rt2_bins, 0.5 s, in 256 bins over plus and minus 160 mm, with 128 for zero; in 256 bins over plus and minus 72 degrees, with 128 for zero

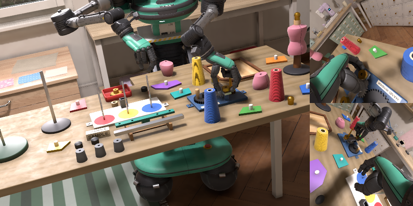R 517 -136 140, 0 0 -100, 71 71 0, 30, tips 15 24 125, 24 69 125, 6 69 126, -10 40 66, -22 39 60. L 665 128 62, 1 -2 -100, -28 -96 2, 32, tips 15 -23 124, 24 -70 125, 7 -71 126, -10 -40 65, -22 -39 60. Camera 2001 -187 671, -91 4 -42, 11 98 -14

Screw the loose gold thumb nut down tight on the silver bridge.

0 128 128 128 128 128 128 175 128 128 128 128 128 128 128 128 128 128 128 128 128 128 128 128 128 128 128 128 127 192 128 125 128 128 131 128 128 133 128 128 128 128 128 128 128
